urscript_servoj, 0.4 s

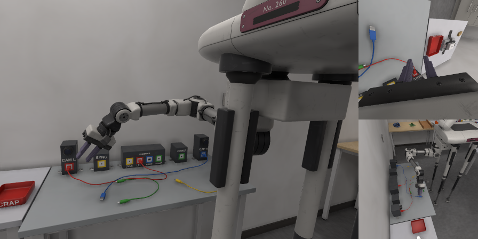R joints 7 98 -90 112 76 -55 -82, 571 483 167, 14 59 -79, -29 79 54, 29. Torso joints 649. Base. Camera -228 430 468, 91 -38 -18, -38 -92 6
servoj([0.1135, 1.7026, -1.5700, 1.9507, 1.3286, -0.9627, -1.4308])
rq_move(189)
set_torso([0.649])
set_base([0.000, 0.000, 0.0000])

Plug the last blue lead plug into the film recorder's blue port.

servoj([0.0233, 1.6636, -1.5444, 1.8302, 1.5478, -1.3085, -1.2562])
set_base([0.000, 0.000, 0.0003])
